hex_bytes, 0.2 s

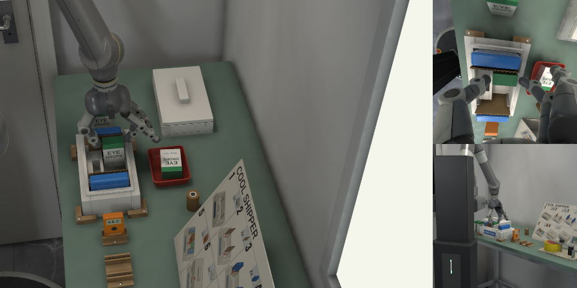R -211 1283 1359, 3 100 0, 97 -3 26, 59, tips 0 -42 176, 30 99 175, 0 40 178, -30 109 169. Base. Camera 1394, 3 69 72, 100 -4 0

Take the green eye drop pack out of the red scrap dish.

7D58727108008008009018008008008008927A28008008008008527C0800800800
